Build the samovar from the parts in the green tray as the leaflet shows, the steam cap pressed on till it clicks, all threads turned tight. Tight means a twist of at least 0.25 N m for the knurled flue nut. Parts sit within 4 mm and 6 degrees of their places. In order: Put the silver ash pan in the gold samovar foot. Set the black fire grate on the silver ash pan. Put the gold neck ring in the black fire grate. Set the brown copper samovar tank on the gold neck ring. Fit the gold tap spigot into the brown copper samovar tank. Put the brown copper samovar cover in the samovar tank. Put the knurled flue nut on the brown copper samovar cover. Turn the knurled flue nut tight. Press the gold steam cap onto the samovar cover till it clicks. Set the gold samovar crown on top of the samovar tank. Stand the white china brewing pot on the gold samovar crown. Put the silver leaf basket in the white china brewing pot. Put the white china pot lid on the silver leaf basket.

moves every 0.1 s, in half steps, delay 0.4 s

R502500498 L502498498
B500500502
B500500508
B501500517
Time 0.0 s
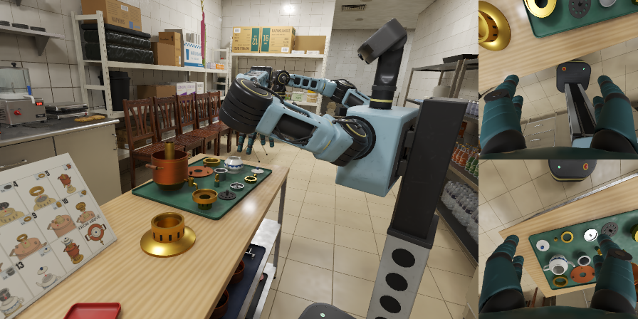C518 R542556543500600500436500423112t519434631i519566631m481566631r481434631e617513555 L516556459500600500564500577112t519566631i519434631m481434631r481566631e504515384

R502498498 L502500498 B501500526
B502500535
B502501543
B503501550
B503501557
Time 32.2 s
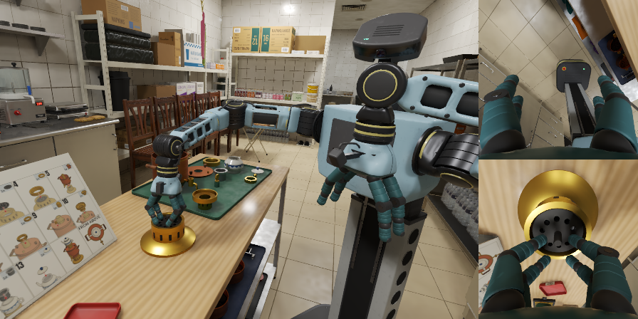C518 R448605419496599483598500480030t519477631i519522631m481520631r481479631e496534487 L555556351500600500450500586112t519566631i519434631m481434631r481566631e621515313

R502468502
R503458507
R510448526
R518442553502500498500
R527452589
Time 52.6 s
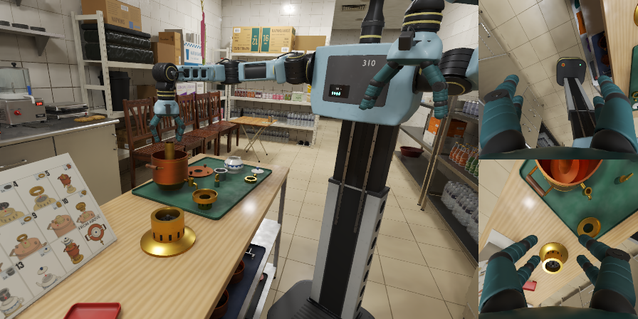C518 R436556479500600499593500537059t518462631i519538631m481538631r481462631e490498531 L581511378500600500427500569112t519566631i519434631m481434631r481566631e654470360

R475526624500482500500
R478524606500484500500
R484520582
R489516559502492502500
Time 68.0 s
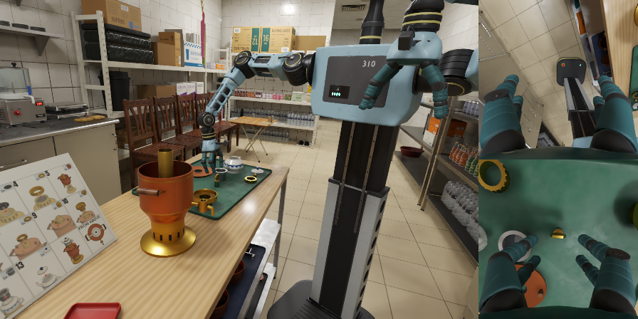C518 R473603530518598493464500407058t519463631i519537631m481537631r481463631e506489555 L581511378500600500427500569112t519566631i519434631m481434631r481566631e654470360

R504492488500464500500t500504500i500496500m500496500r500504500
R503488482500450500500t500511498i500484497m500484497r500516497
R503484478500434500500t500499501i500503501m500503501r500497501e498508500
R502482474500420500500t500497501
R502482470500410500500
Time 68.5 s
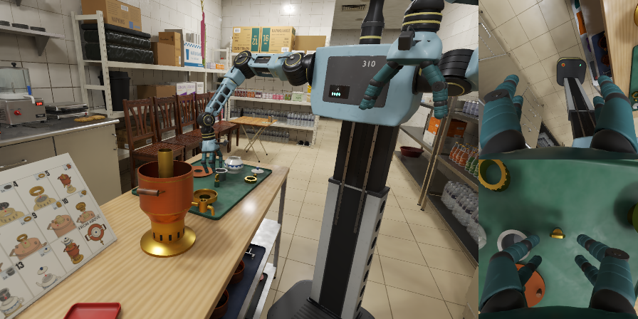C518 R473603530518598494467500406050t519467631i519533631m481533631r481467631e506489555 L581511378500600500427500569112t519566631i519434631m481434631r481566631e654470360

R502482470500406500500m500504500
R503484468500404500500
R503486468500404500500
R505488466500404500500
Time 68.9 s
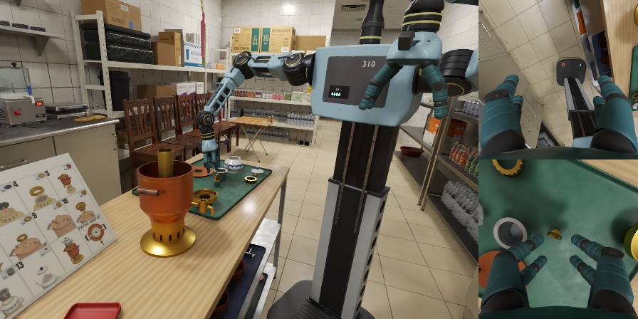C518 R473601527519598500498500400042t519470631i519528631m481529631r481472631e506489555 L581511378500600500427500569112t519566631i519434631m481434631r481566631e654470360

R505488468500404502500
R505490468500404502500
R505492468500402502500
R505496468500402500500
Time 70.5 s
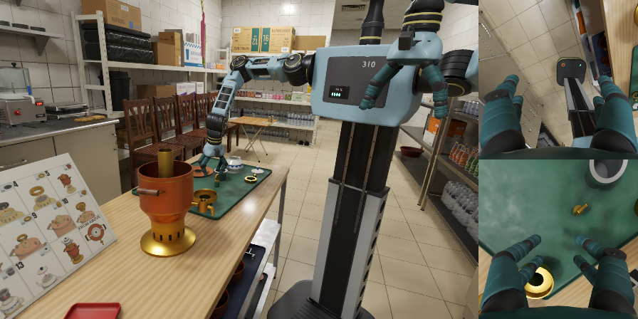C518 R474599508491598517589500545049t519468631i519532631m481533631r481468631e502494551 L581511378500600500427500569112t519566631i519434631m481434631r481566631e654470360

R504506488500458500500
hold
hold
hold
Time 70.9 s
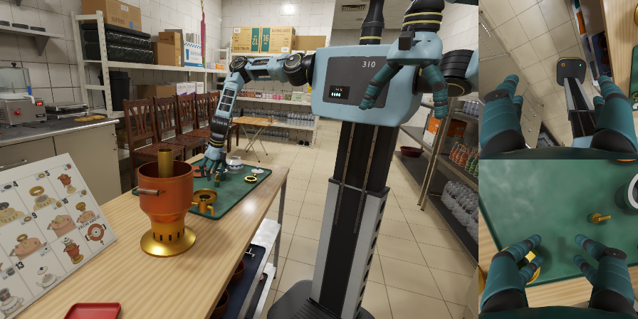C518 R474601504485598512559500580049t519468631i519532631m481533631r481468631e501495550 L581511378500600500427500569112t519566631i519434631m481434631r481566631e654470360

R502498500
hold
hold
B496498500
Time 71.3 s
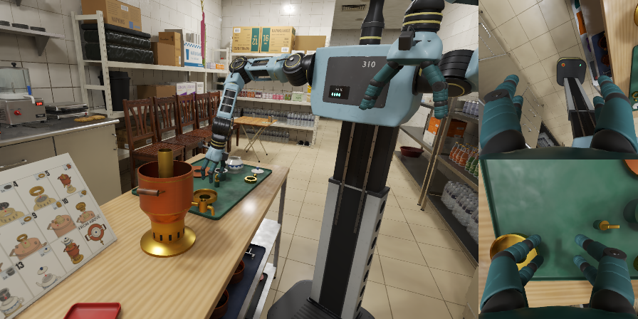C518 R474602502483598509544499590049t519468631i519532631m481533631r481468631e501495550 L581511378500600500427500569112t519566631i519434631m481434631r481566631e654470360

B485493499
B470486498
B459481497
B455480496
R503500509498498500500 B460482496
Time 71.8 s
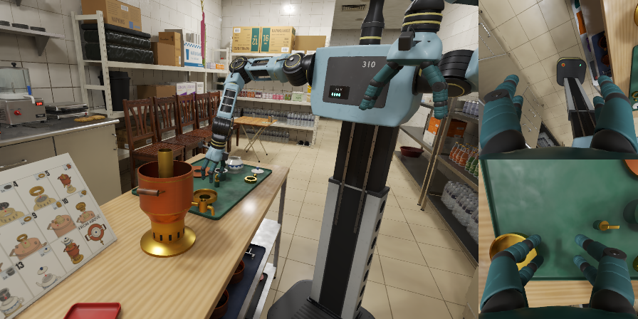C518 R474602503483598509544499590049t519468631i519532631m481533631r481468631e501495550 L581511378500600501427500569112t519566631i519434631m481434631r481566631e654470361

B472487498
hold
R494500483502500500500
hold
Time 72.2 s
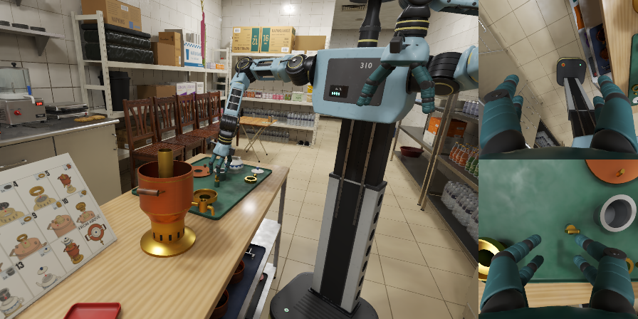C518 R481602523483598509545500589049t519468631i519532631m481533631r481468631e507494567 L587510398500600500428500570112t519566631i519434631m481434631r481566631e659470376

hold
hold
hold
hold
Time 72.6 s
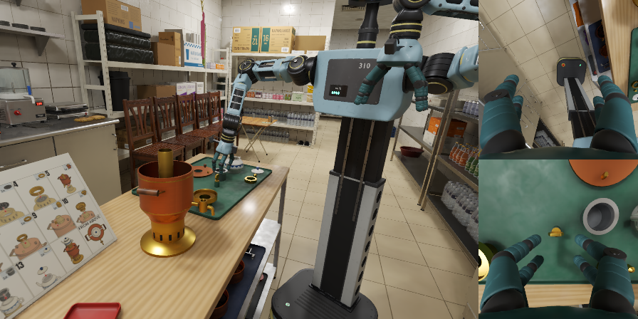C518 R482602526483598509544500590049t519468631i519532631m481533631r481468631e510495574 L588511401500600500428500570112t519566631i519434631m481434631r481566631e661470383

hold
hold
hold
hold
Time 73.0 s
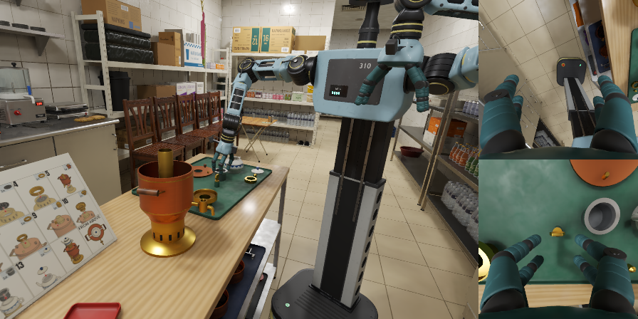C518 R482602527483598508544500590049t519468631i519532631m481533631r481468631e510495574 L588511402500600500428500570112t519566631i519434631m481434631r481566631e661470383

hold
hold
hold
R500512498
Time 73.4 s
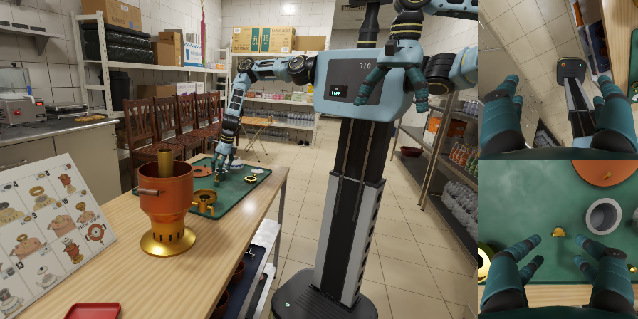C518 R482602526483598509544500590049t519468631i519532631m481533631r481468631e510495574 L587511401500600500428500570112t519566631i519434631m481434631r481566631e660470383

R500526498500498500500
R502544500
R502554500
R502558502
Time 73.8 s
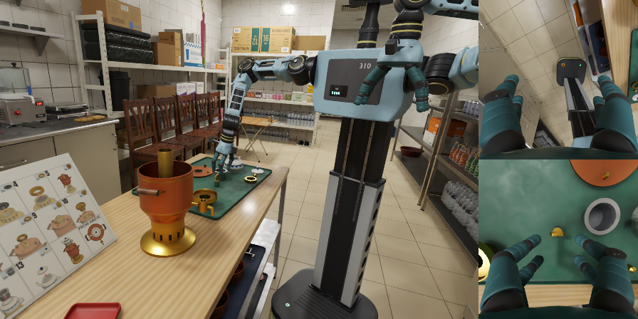C518 R482602527483598509544500590049t519468631i519532631m481533631r481468631e510495574 L588511401500600500428500570112t519566631i519434631m481434631r481566631e661470383

R502554500
R502544500
R504532501
R504520501
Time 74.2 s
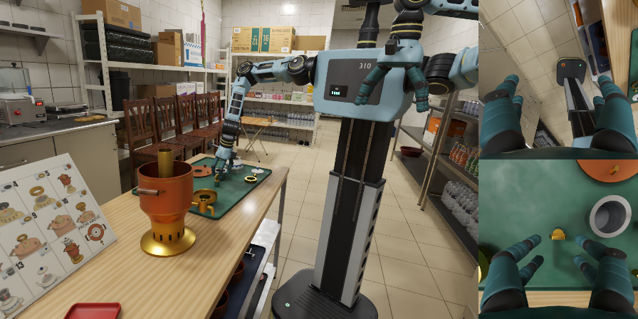C518 R482609527483598509544500590049t519468631i519532631m481533631r481468631e509498572 L588511401500600500428500570112t519566631i519434631m481434631r481566631e661470383

hold
hold
hold
hold
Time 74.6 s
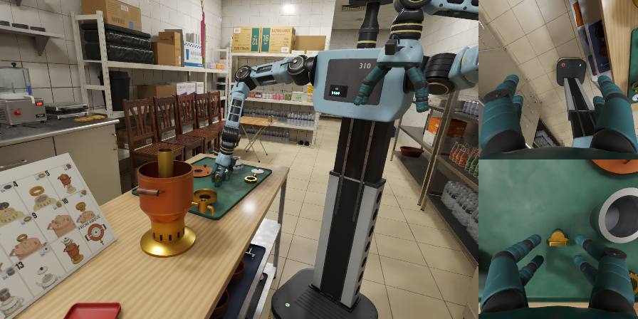C518 R482616527483598509544500590049t519468631i519532631m481533631r481468631e507503570 L588511401500600500428500570112t519566631i519434631m481434631r481566631e661470383

Rt500512500i500488500m500488500r500512500
hold
Rt500513500i500488500m500488500r500512500
Rt500506500i500492500m500489500r500508500
Rt500506500i500494500m500495500
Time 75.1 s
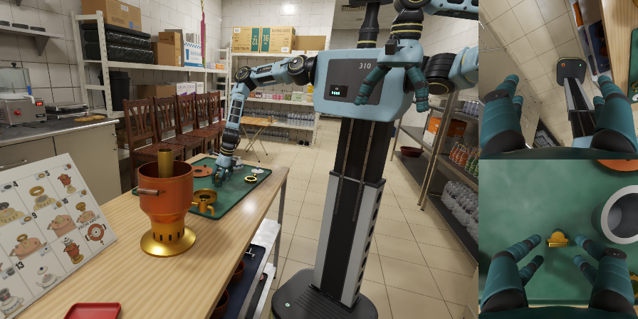C518 R482616527483598508543500590048t519468631i519532631m481532631r481468631e507504569 L588511401500600500428500570112t519566631i519434631m481434631r481566631e661470383

Rt500504500i500495500m500495500r500505500
Rt500506498i500492497m500493497r500508497
Rt500512495i500483493m500483493r500517493
R502492500t500514494i500479490m500481491r500520491
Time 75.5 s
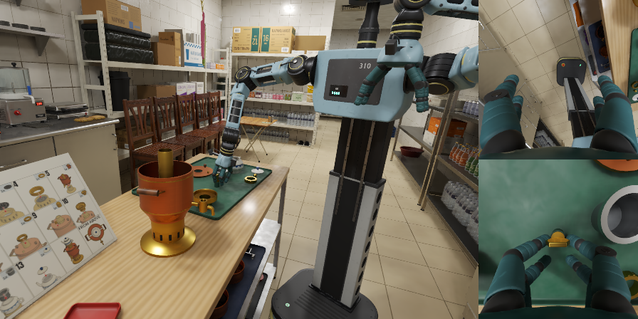C518 R482616527483598508543500590021t519482631i519519631m481518631r481481631e507504569 L588511401500600500428500570112t519566631i519434631m481434631r481566631e661470383

R502482500t500512495i500481492m500487494r500513494
R502466500m500492497
R502452500t500510496i500484493m500493497r500506497
R502436486i500485494m500494498r500505498
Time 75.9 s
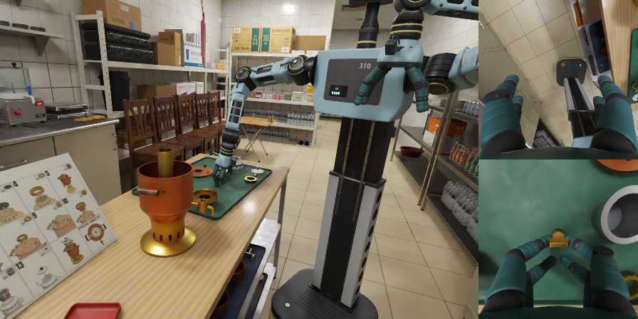C518 R482616527483598508543500590013t519486630i519515631m481507628r481493628e507504569 L588511401500600500428500570112t519566631i519434631m481434631r481566631e661470383

R504422462500496500500t500509497m500495498
R504418430500494500500i500486495r500505498
R507422398500490500500m500496498r500504498
R509432376500490500500t500508497i500487495
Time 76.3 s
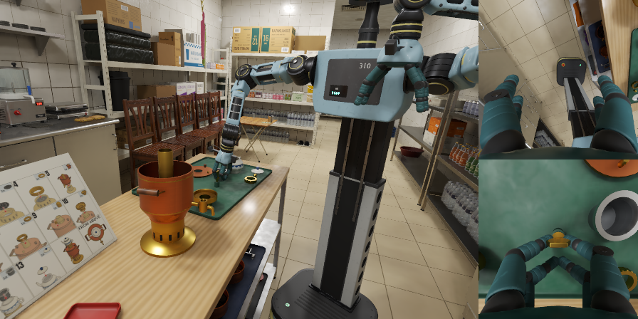C518 R482611526483598508543500590013t519486630i519515630m481506627r481494627e508502571 L588511401500600500428500570112t519566631i519434631m481434631r481566631e661470383

R509438362500488500500t500507498i500488496m500498499r500502499
R507442357500488500500t500506498i500489496m500499500
R510444356500488500500r500501500
R510446356500488500500t500506498i500490496m500499500
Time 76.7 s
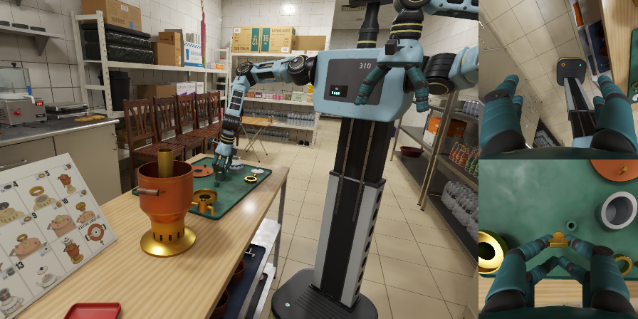C518 R482600516482598508540500591013t519486630i519515631m481506628r481494628e508499571 L588511401500600500428500570112t519566631i519434631m481434631r481566631e661470383

R510446356500486500500i500491497m500500499r500500501e467546396
R510444354500486502500t500505498i500492497m500501500
R510444354500486502500r500499500
R510444354500488502500t500504499i500493498m500501501
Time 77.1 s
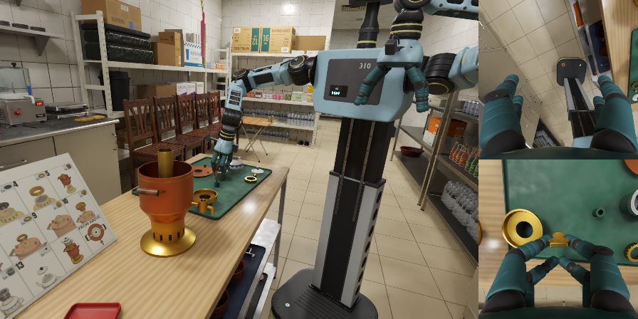C518 R483591494482598507535500594013t519486631i519515631m481507628r481493628e503507562 L588511401500600500428500570112t519566631i519434631m481434631r481566631e661470383

R510444356498488502500
R512444356498488500500t500505499i500491497m500499500r500501500
R512444356498488500500
R511448358500486502500i500492497m500499500r500501500
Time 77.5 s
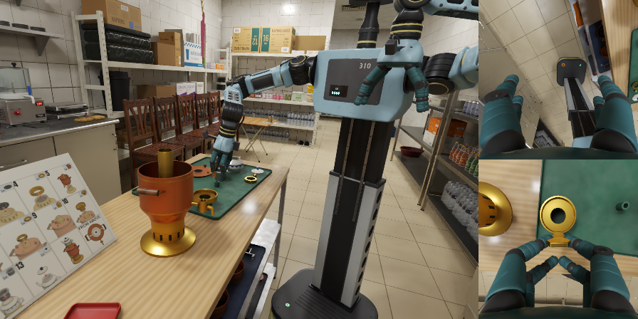C518 R484583471482598506528499596014t519486631i519515631m481508628r481492629e498514546 L588511401500600500428500570112t519566631i519434631m481434631r481566631e661470383

R511452360500486502500t500504499i500493498m500502501r500498501
R509468374498488502500t500503499i500495498m500503501r500496501
R508490396498490502500t500502499i500496499m500504501
R505510426i500497499m500504501r500496501
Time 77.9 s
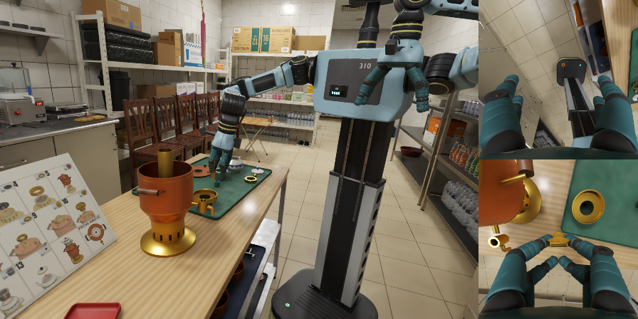C518 R485575449482598505522499598014t519486631i519515631m481508629r481493629e497516526 L588511401500600500428500570112t519566631i519434631m481434631r481566631e661470383

R504522460t500501500r500497501
R500522484t500503499i500494498m500499500r500501500
Rt500506498i500490496m500495498r500505498
hold
